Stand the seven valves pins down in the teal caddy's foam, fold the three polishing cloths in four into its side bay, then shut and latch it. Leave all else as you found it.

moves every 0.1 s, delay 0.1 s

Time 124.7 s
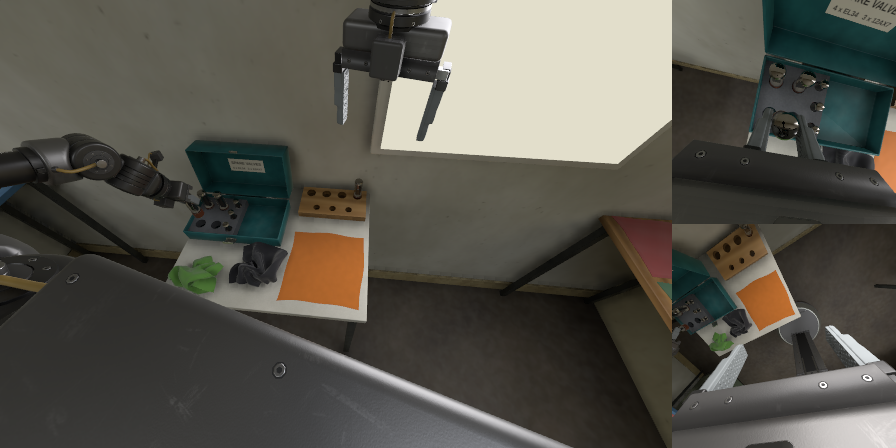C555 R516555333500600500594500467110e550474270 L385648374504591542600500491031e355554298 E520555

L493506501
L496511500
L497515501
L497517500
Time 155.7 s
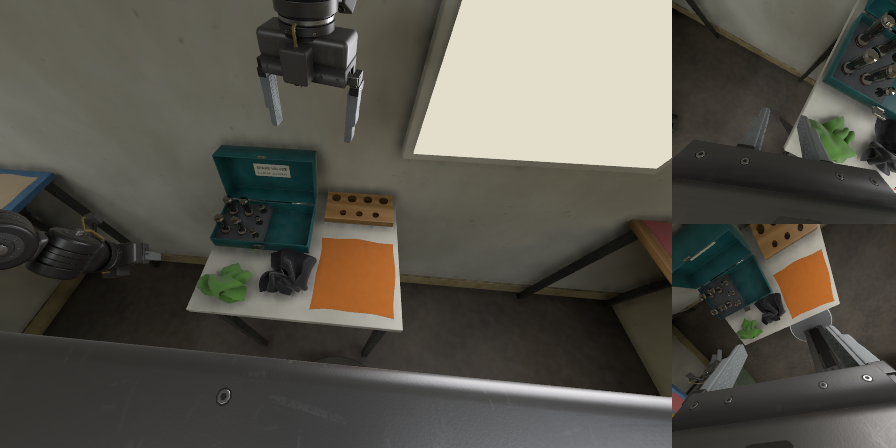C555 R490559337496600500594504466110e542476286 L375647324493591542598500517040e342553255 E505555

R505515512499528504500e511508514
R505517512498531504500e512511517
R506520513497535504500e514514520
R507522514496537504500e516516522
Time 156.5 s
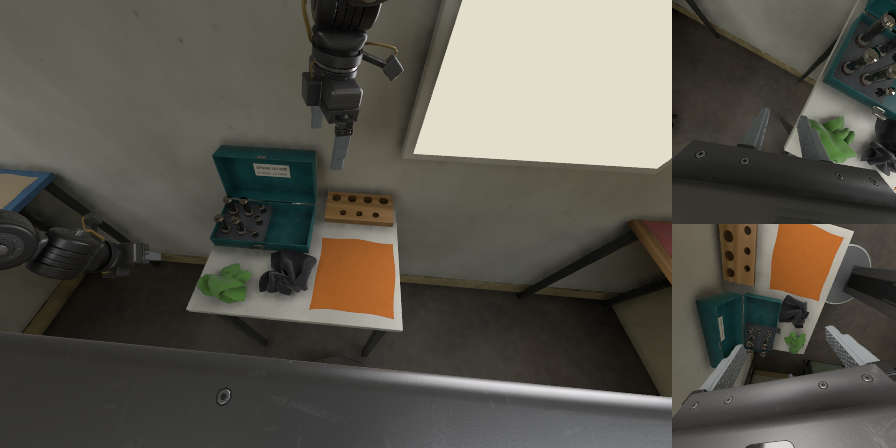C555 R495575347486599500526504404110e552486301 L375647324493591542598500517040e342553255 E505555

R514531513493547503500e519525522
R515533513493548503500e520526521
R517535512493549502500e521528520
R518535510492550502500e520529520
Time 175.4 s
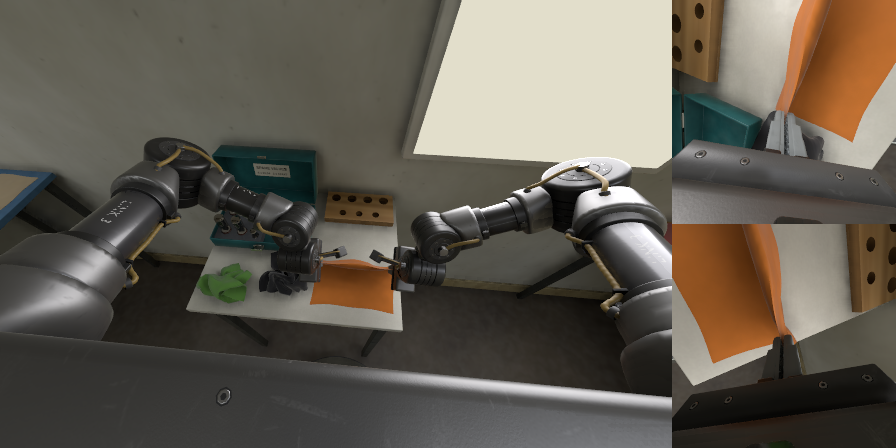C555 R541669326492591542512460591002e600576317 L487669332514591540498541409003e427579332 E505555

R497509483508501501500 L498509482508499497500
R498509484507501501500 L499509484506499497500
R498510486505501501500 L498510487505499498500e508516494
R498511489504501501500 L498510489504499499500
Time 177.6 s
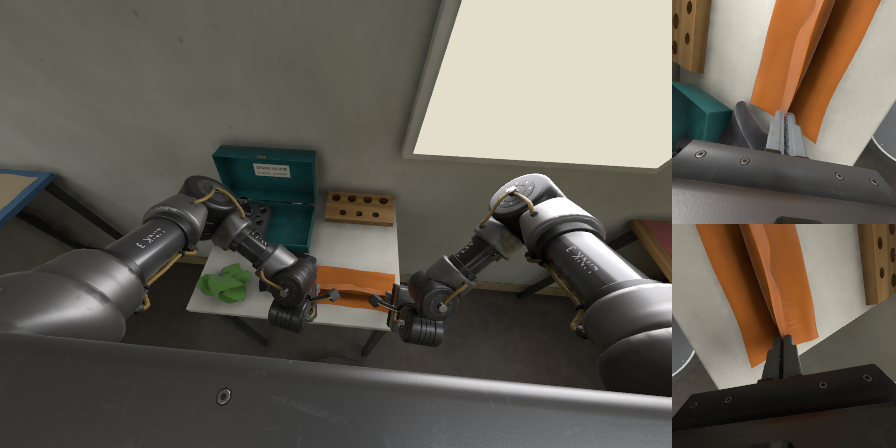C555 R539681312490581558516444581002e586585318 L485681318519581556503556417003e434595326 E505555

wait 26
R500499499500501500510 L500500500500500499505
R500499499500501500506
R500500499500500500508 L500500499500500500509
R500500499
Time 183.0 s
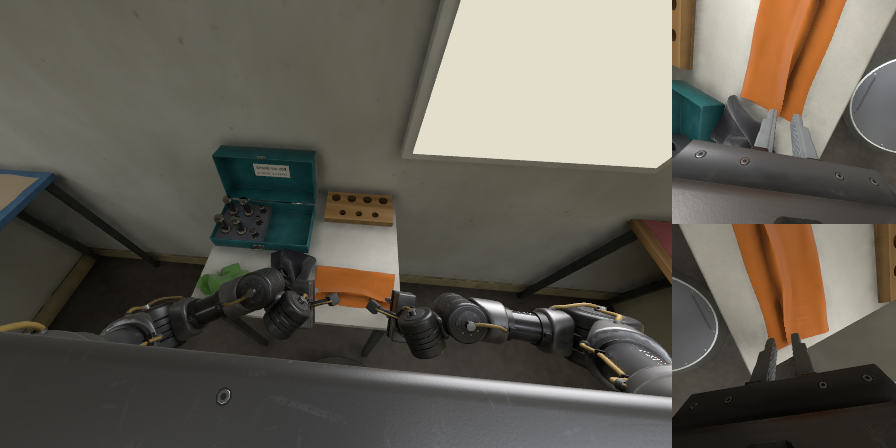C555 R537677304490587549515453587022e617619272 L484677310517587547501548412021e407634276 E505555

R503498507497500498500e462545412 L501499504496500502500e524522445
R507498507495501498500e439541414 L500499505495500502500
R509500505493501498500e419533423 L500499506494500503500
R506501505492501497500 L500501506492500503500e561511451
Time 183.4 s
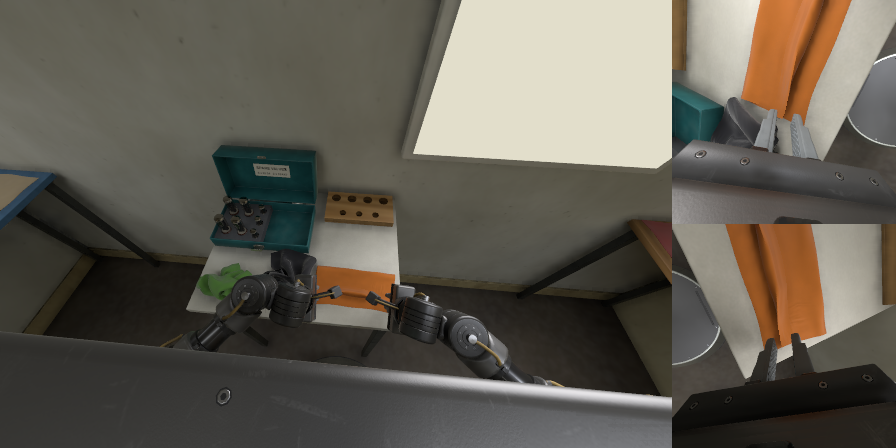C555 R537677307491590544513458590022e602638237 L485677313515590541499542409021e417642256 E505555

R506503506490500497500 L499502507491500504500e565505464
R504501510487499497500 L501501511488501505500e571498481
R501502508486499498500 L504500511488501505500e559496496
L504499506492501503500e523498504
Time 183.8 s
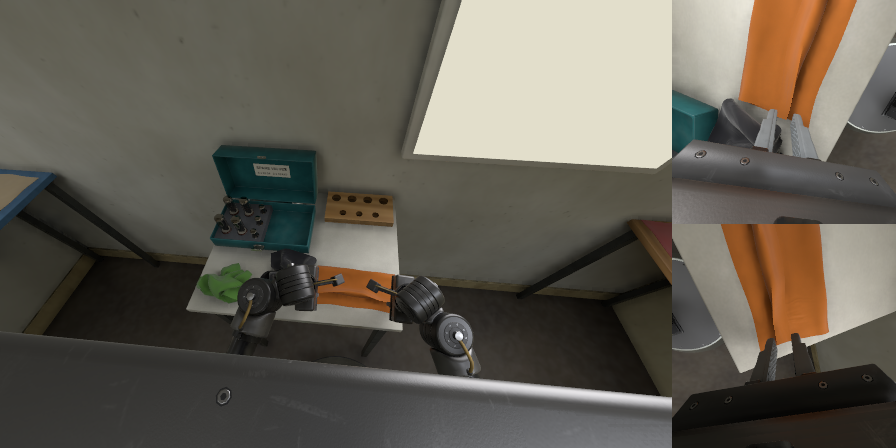C555 R539677309494595529512472595022e569644222 L485678315511596528496528404021e443645240 E505555

R500500502497500499500 L502499503e489502506
Le475503505
Le474502506
Le475502507
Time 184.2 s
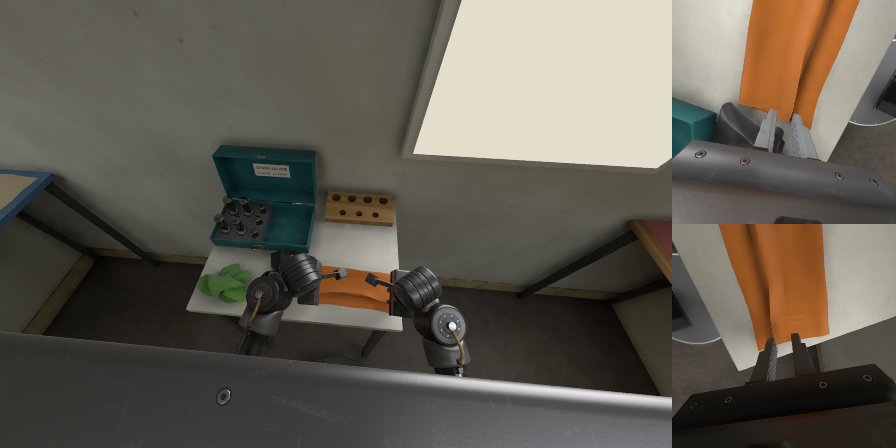C555 R539677310495597524511476596022e562645225 L486678316509597523495524403021e446645241 E505555

Le476501508
Le478501509
R500500501498500499500 L500500502498500501500e487500510
R500501505493499499500 L501500505493500503500e511499513
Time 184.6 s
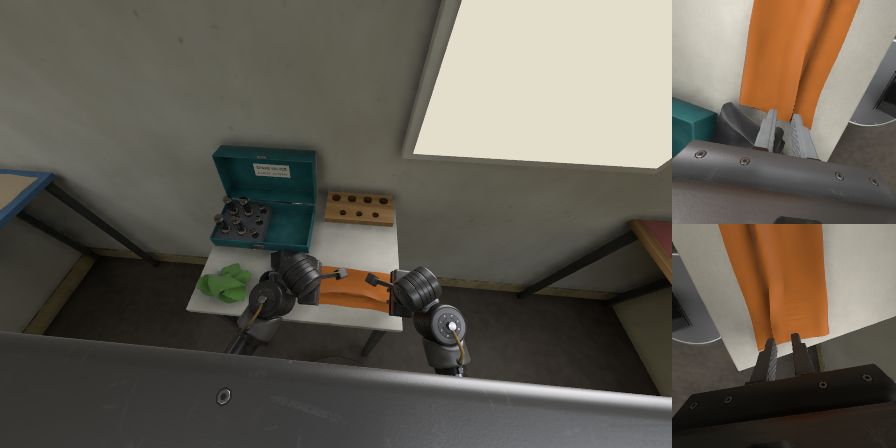C555 R539677310495597524511476597022e562645225 L486678316509597523495524403021e437645244 E505555

R499501509487499498500 L502500509488501504500e530498517
R499501511485499498500 L504500512486501504500
R500500510486499497500 L504501511486501505500
R500500508488499498500 L503500509489501504500
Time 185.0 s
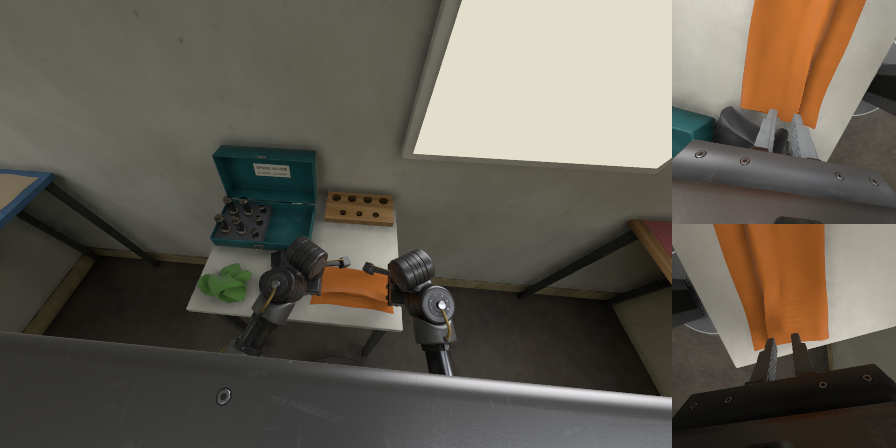C555 R539678313497600509509492599022e555644234 L486678320504600508493508401021e445644250 E505555

R500499506490499498500 L502499506491501504500
R499499504493499499500 L501499504494501502500
R500500502496500499500 L500500503496501502500
R500502501498500500500 L500503502
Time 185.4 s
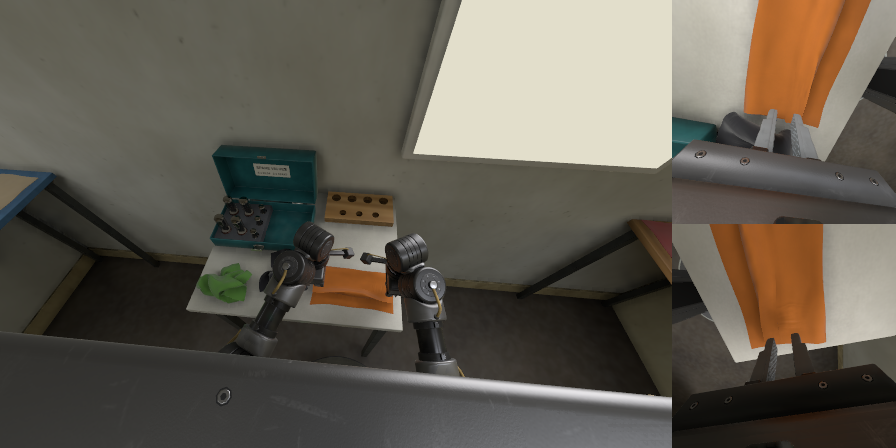C555 R539678315499600496508504600022e551643243 L487678322500600497492497400021e452642258 E505555

R500505500 L500505500
R500509500 L500508500
R500511500 L500511500
R500513499 L500513500
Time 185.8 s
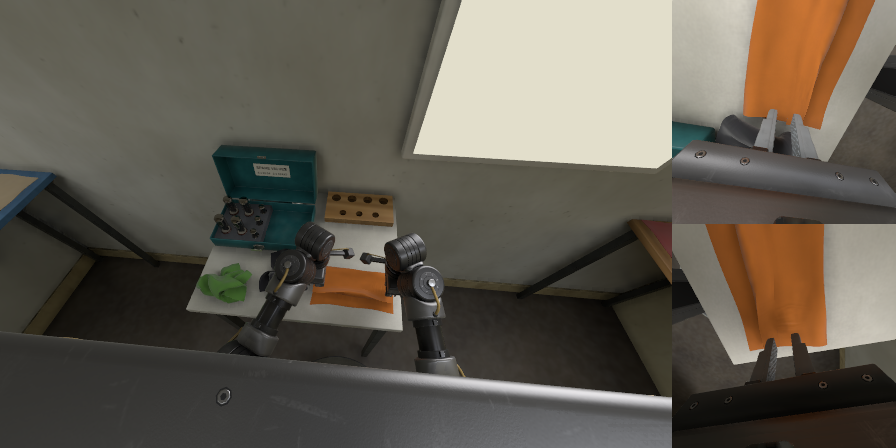C555 R539680316499600495508505600022e551643245 L487680323499600496492495400021e452642259 E505555

R500512500 L500512500
R500509500 L500509500
R500506500 L500506499
R500503500500500500497
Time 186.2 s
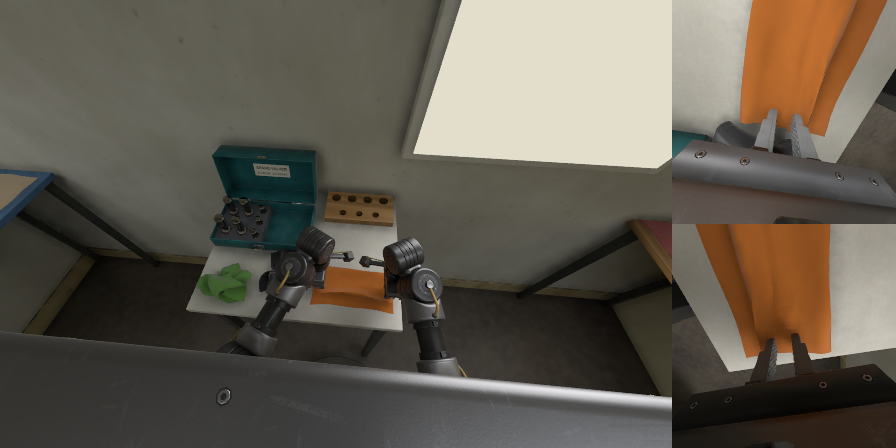C555 R539684316499600495508505600022e553643244 L487684323499600495492495400021e451642258 E505555

R500501500500500500496
R500501500500500500508 L500502500
hold
hold
hold
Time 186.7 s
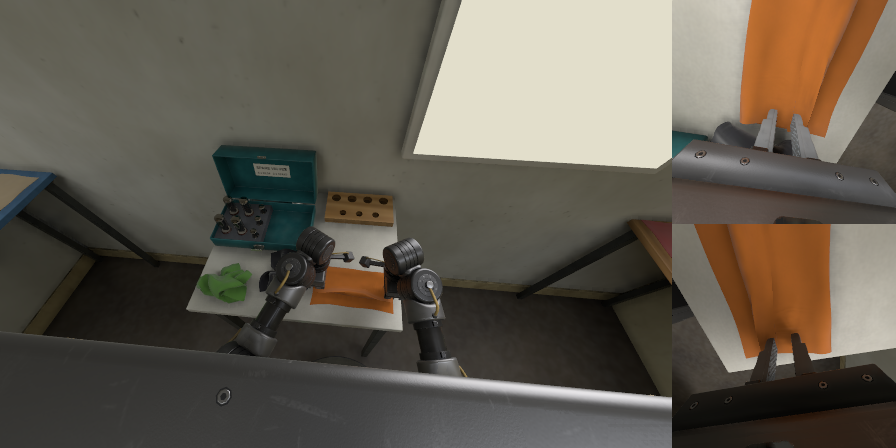C555 R539684316500600496508504600022e553643244 L487684323499600496492496400021e451643258 E505555

hold
hold
R500501499500500500505 L500502499500500500504
R500501498501500500510 L500502498500500500509
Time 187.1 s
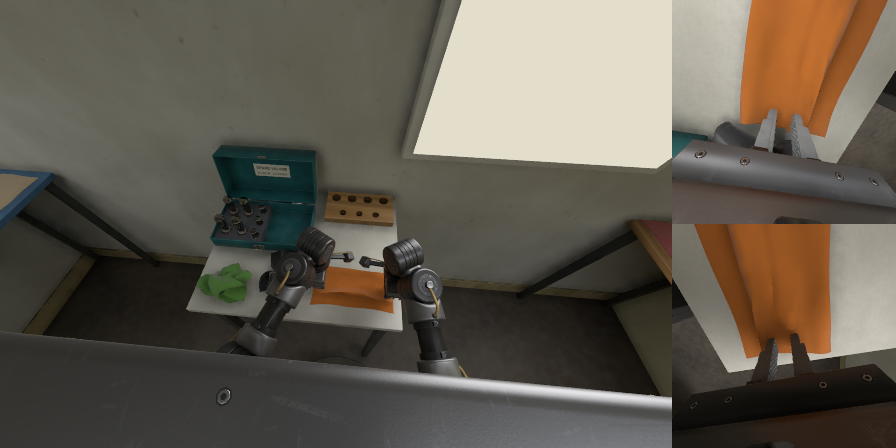C555 R539684316500600496508504600024e553643244 L487684323499600496492496400021e451643258 E505555

R500502497 L500502497
R500502497501500500505 L500502496500500500513
R500501496 L499502497
R500502497500500500505 L499502497501499499505
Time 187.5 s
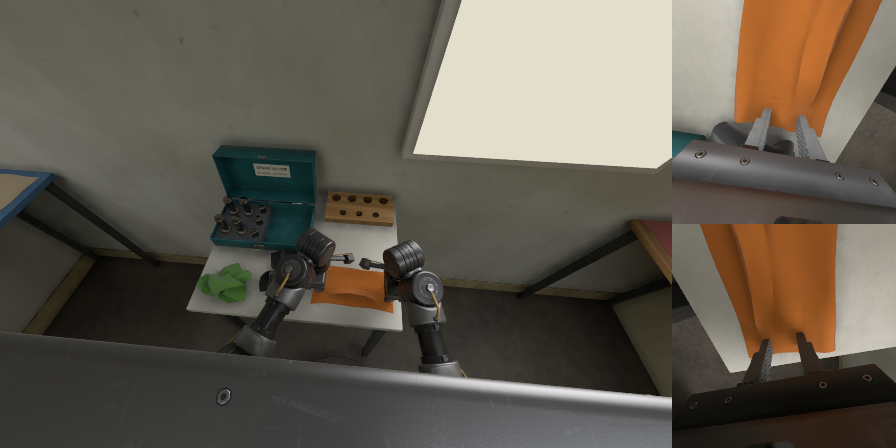C555 R539684315500600497508503600034e554644242 L487684322499600497491497400035e450643258 E505555

R500502496 L499502496
R499501496500500500505 L499502496500500500504
R499501496 L499501496
R500502497500500500505 L499502497500500500505
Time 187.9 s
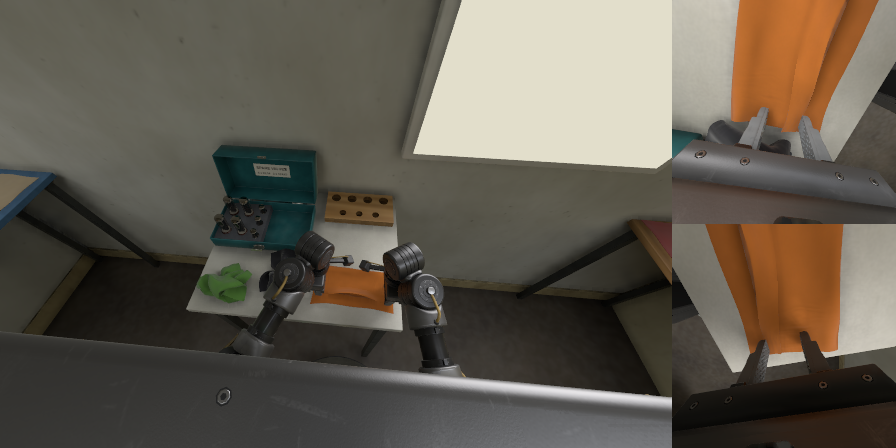C555 R539684313500600498508502600044e554644241 L487684321500600498492498400044e449643256 E505555

R500501497 L499502497
R500501497500500500505 L499501496500500500505
R500501496 L500501496
R500501497500500500504 L500502496499500500505
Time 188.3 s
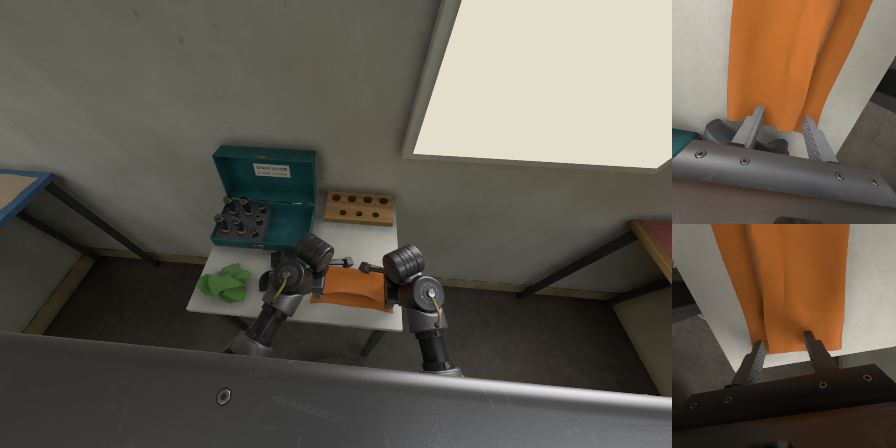C555 R539684312500600498508502600054e554644240 L487684319500600499492499400054e448643254 E505555

R500501497 L500501497
R500501497500500500505 L499501497499500500504
R500501496 L499501496
R500501496500500500505 L499502496500500500505
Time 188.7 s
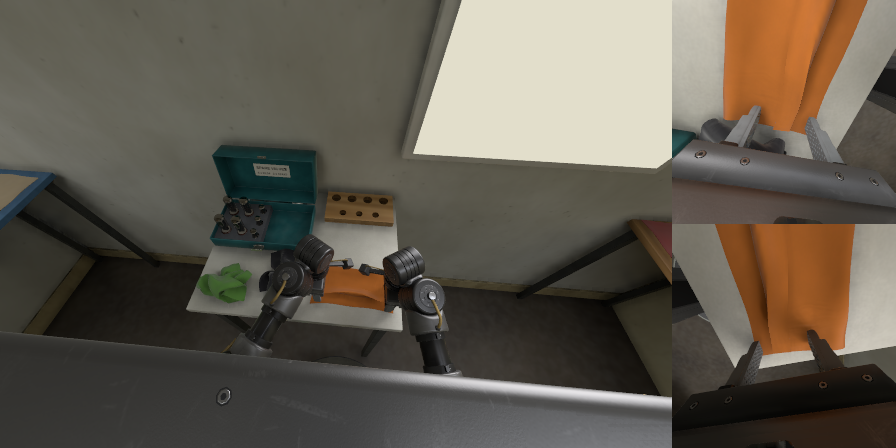C555 R539685311500600499508501600063e554644238 L487684318500600498492498400063e448644253 E505555

R500501497 L500502496
R500501497 L500502497
hold
hold
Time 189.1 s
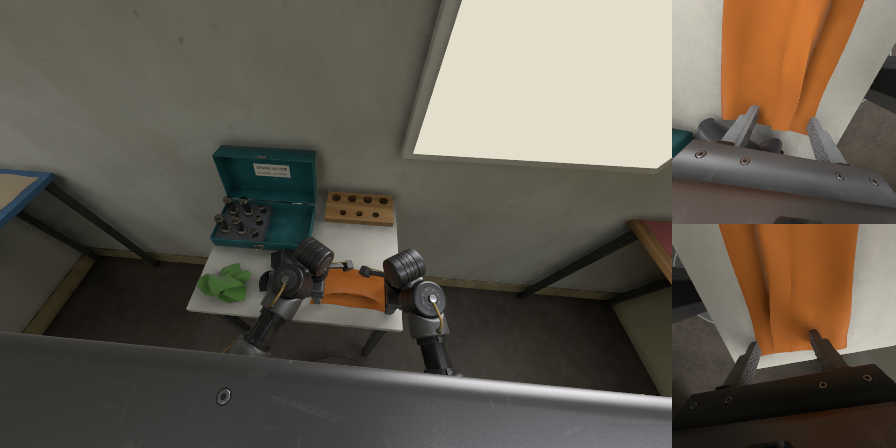C555 R539685310500600499508501600069e555644237 L487685317500600499492499400068e448644252 E505555

hold
R499498500 L499498499
R500494501 L499494500
R500490502500500500500 L500490501500500500500
R500488502501500500500 L500488502501500500500
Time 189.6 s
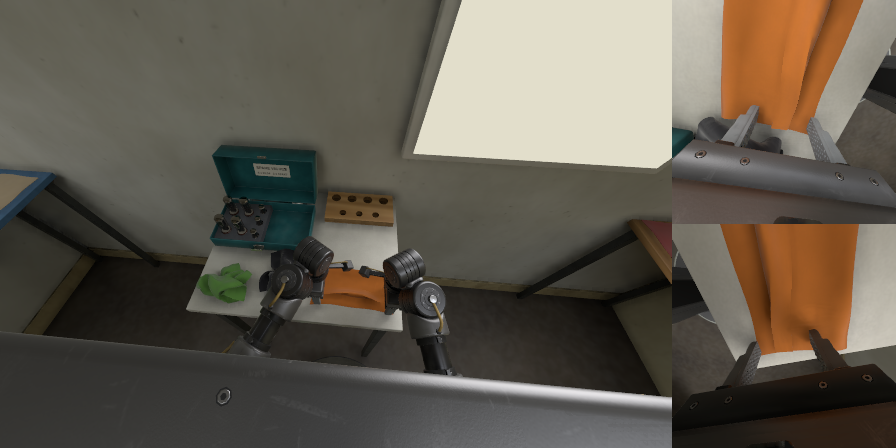C555 R539684310500600499508501600068e554644237 L487684317500600499492499400068e448644252 E505555

R500489503 L501490503
R500492504501500500492 L500492504501500500492
R501496507 L501496507
R502499511500500500484 L501498510500500500484
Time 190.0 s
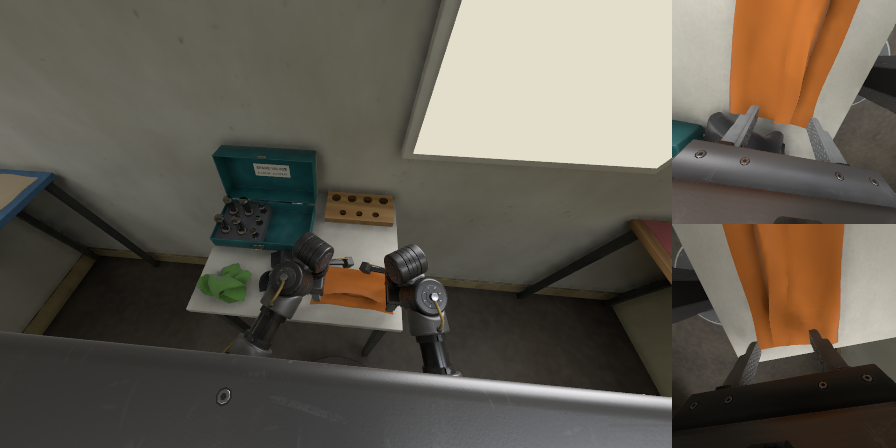C555 R539680311500600500508500600068e553644238 L487680318500600500492500400068e449644253 E505555

R504500516 L502500514
R505500521500500500492 L503500518500500500492
R506501522 L503501520
R505501522500500500492 L502501519500500500492
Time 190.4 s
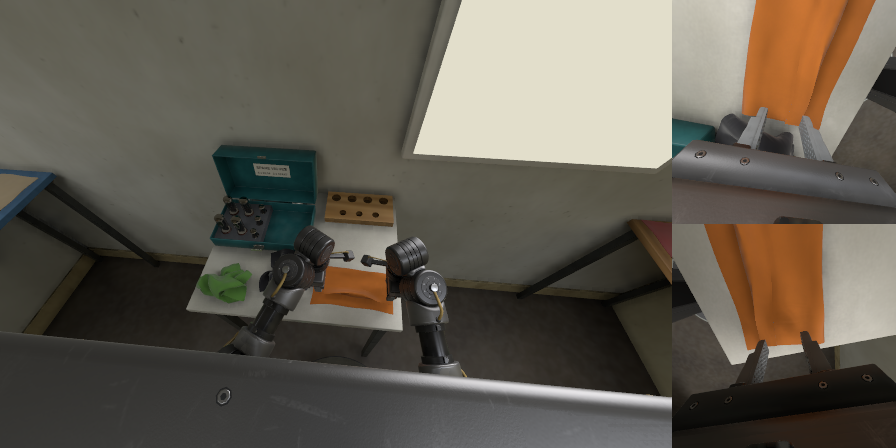C555 R540679317500600500508500600044e553644243 L487679323500600500492500400044e450643257 E505555

R504501517 L502501515
R503500513 L502500511
R502502506 L501502506
R501504502 L500504502
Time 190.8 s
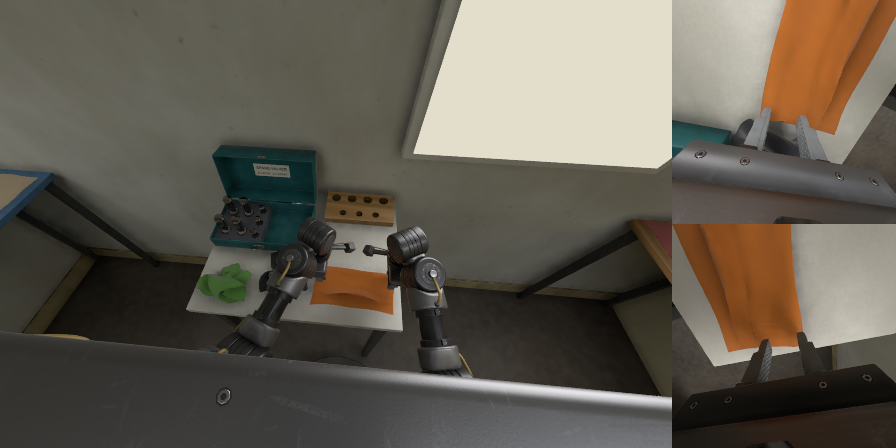C555 R542680323500600500508500600036e553643250 L488680329500600500492500400036e452641263 E505555

R500507500 L500507499
R500508500 L500508499
R500509500 L500509500
R500509499 L500509500
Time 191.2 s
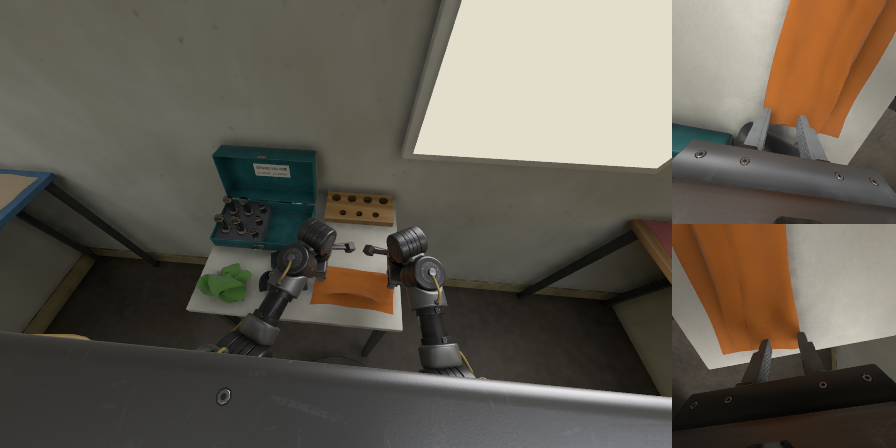C555 R542682324500600500508500600036e554643250 L488682330500600500492500400036e452641263 E505555

R500507499 L500507500
R500505500 L500505500
hold
hold
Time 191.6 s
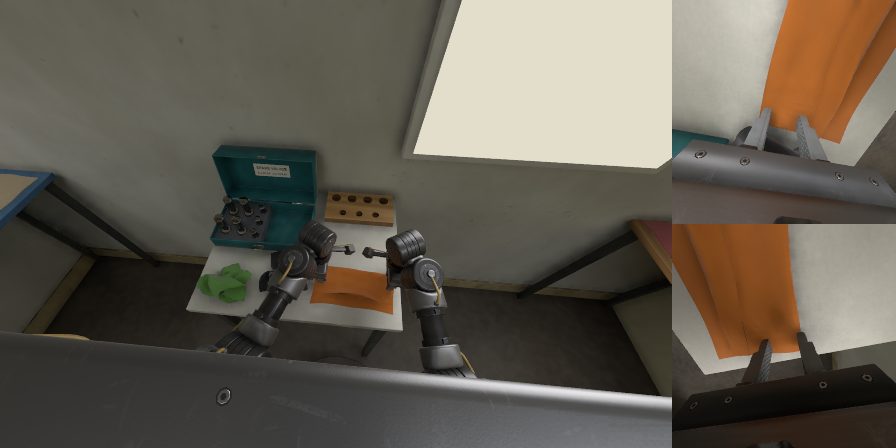C555 R542685324500600500508500600036e555643250 L488685330500600500492500400036e451642263 E505555

hold
R500502499500500500494 L499502499500500500495
R500502498500500500490 L499502498500500500490
R500502497 L499502497
R500502497500500500495 L500502497500500500496
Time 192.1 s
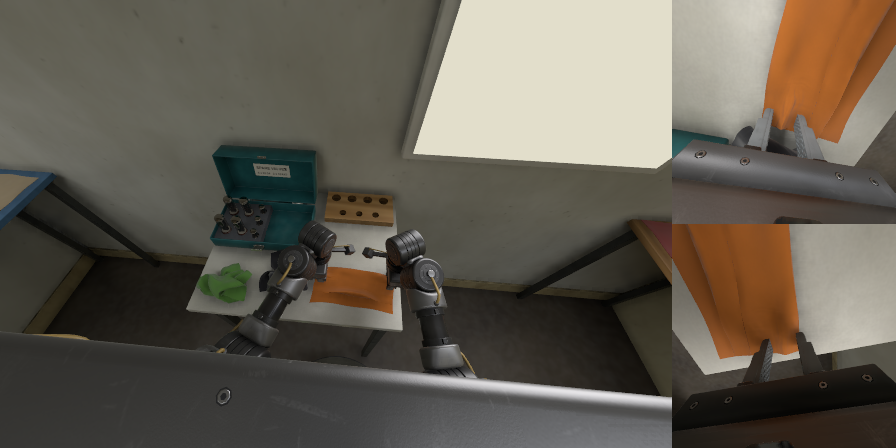C555 R542685324500600500508500600027e555643250 L488685330500600500492500400026e451642263 E505555

R500502497 L500502497
R500502497500500500495 L499502497500500500495
R500502497 L499502496
R500502497500501500496 L499502496499500500495
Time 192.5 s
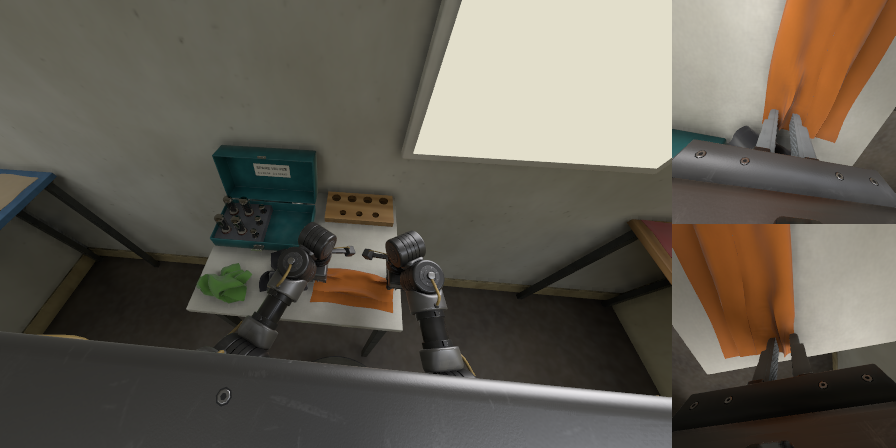C555 R542685323500600500508500600017e555643249 L488685329500600500492500400018e451642262 E505555

R500502496
R500502497500500500496 L499502497499499500497
R500502497 L499502496
R500502497500500500497 L499502496500500500497
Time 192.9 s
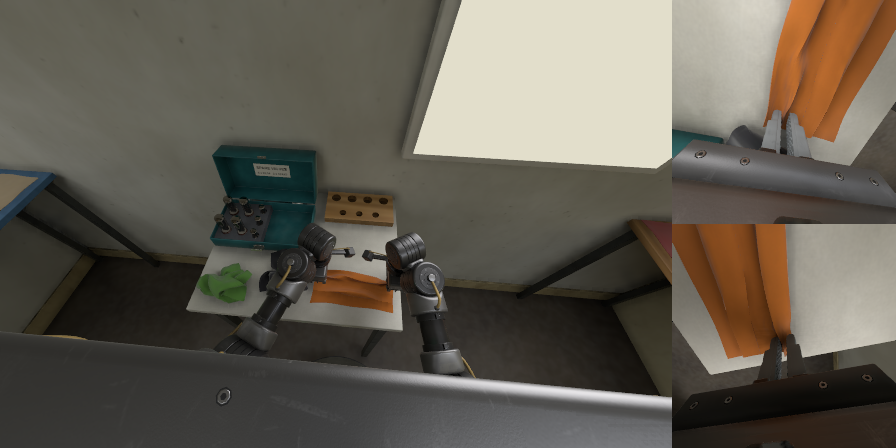C555 R541685322500600500508500600009e555643247 L488685328500600500492500400009e451642261 E505555

R500502496 L499502496
R501502496500500500504 L499502497500500500504
hold
hold
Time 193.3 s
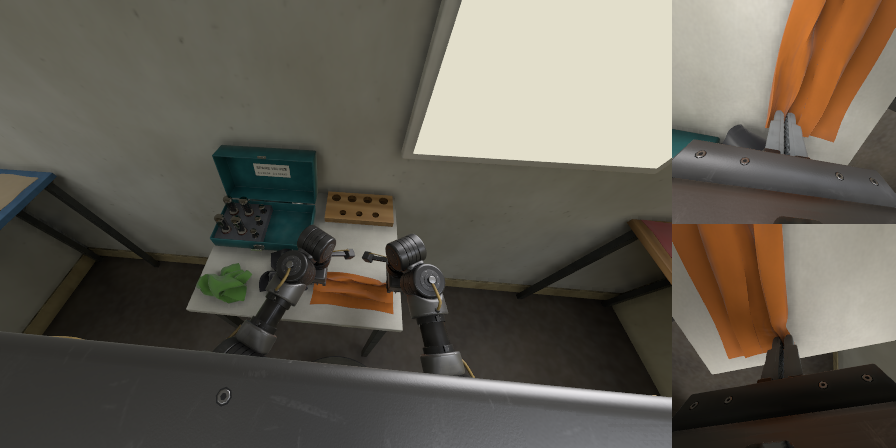C555 R541685321500600501508499600003e555643246 L488685326500600500492500400004e450642260 E505555

L499502499
R500502499499500500495 L499502499499500500495
hold
hold
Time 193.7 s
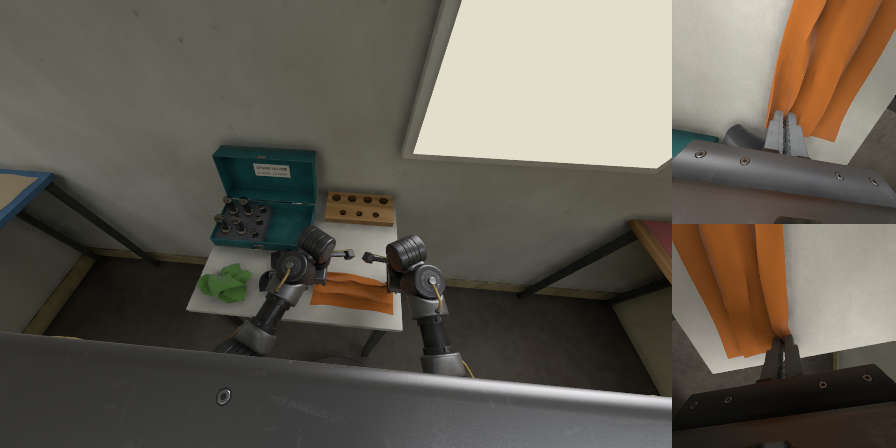C555 R541685321500600500508500600005e555643246 L488685326501600500492500400003e450642260 E505555

hold
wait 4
R501501499503500500500 L499501499504500500500
R501500499507500500500 L499499499507500499500
R501498499511500501500 L499498498511500497500
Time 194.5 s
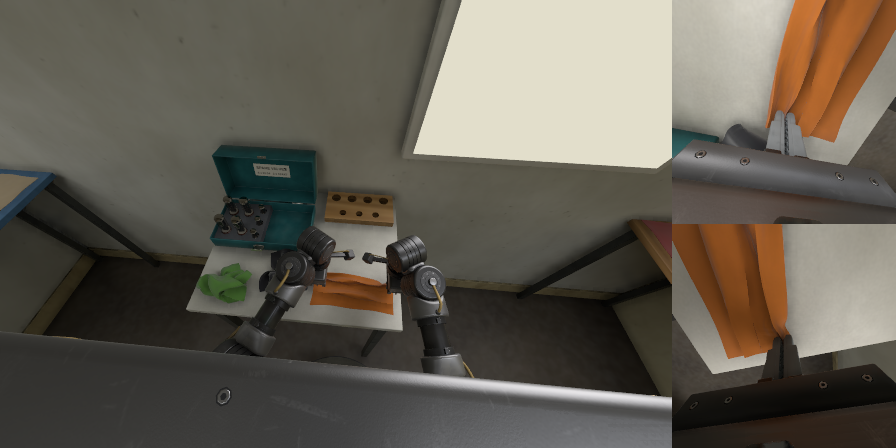C555 R541684320500600503508497600002e555644245 L488685326500600503492503400002e449643259 E505555

R500496499514499501500 L499496498513500496500
R501494500515499501500 L500495499515501496500
R500494500516499501500 L500494499516501496500
R500493501517499502500 L500493499516501496500
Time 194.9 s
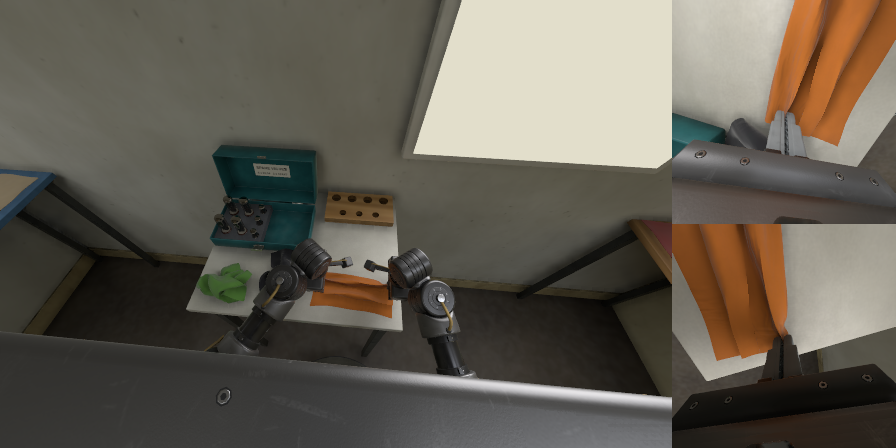C555 R542682320499597523507477597002e565645236 L488683325505597523492524403002e436644255 E505555

R499493501518499502500 L500493499516501496500
R498492501517499502500 L501493499516501496500
R498493501515499502500 L502494499514502496500
R498495501512498502500 L501495500511502496500
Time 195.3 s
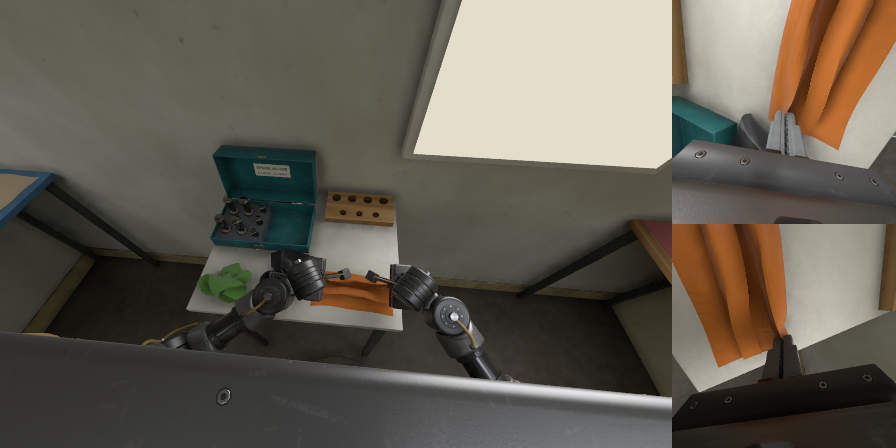C555 R541680321497591542507458590002e585643236 L488680325510591541492542410002e419641262 E505555

R499497500509499501500 L501496500509501497500
R498497499507499501500 L501496499507500497500
R498497498507500501500e535460560 L500496499507500498500
R496497498507499502500 L502497498506501498500
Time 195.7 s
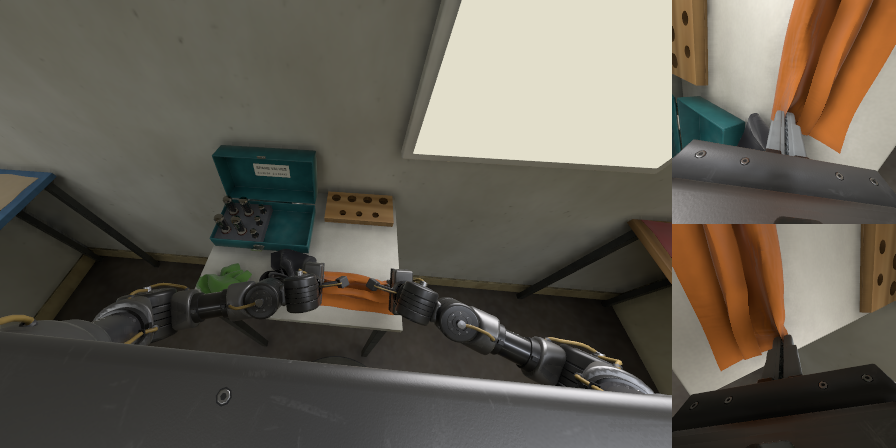C555 R540678320495584553506447585002e612630255 L488678324514584552493553415002e404630283 E505555

R503499498506500500500 L498497500506501499500
R507500500 L498499500503500499500
R506501499501500499500 L497500501
hold
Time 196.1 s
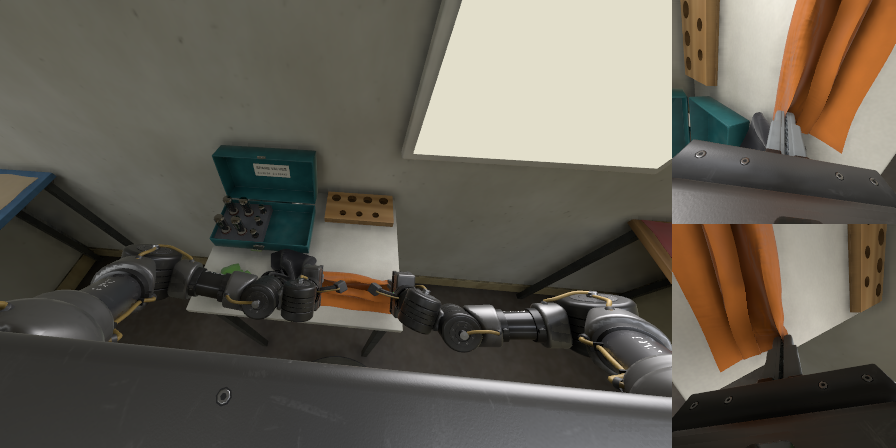C555 R541678320494581559507442581002e617616276 L488678324515581557493558419002e404617301 E505555

L500499499501500500500
L500499501
hold
hold
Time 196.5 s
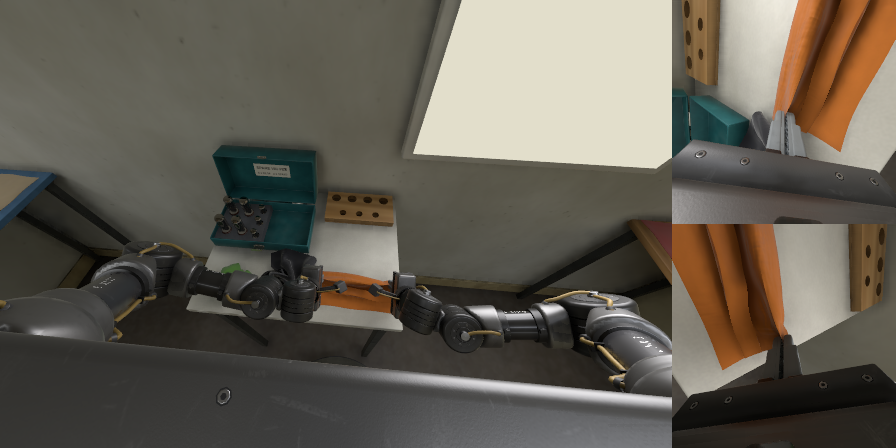C555 R542678320494581559506441581002e618615277 L488678324515580557494559419002e404616303 E505555

hold
hold
R500499499 L500500499
hold
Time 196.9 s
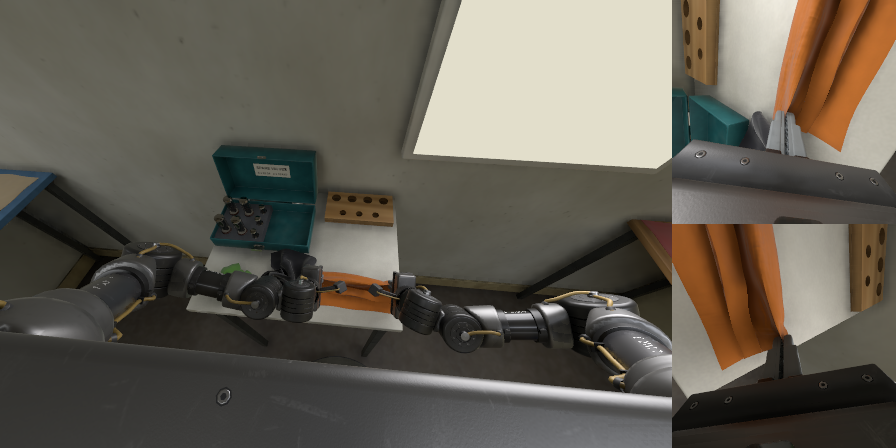C555 R542678320494581559506441581002e618615277 L488678324515580557494559419002e404616303 E505555

L500500500
hold
hold
hold
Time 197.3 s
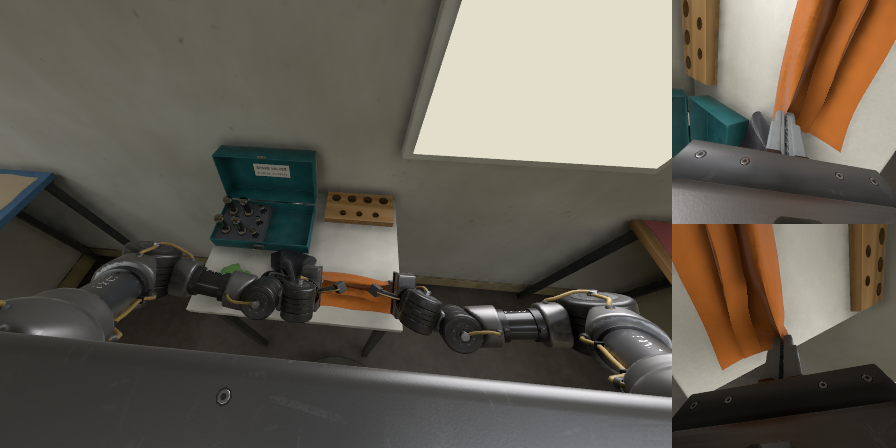C555 R541678320494581559506441581002e618615278 L488678324515580557494559419002e404616303 E505555

hold
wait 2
Le501497504
Le502495507
Le504495507
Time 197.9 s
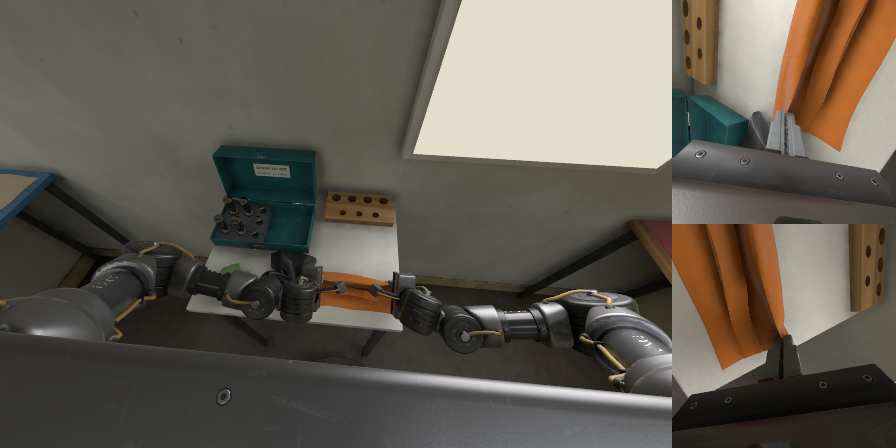C555 R541678320494581559506441581002e618615278 L488678324515580557494559419002e405616303 E505555

Le505499503
Le507499504
Le510499505
Le512499506
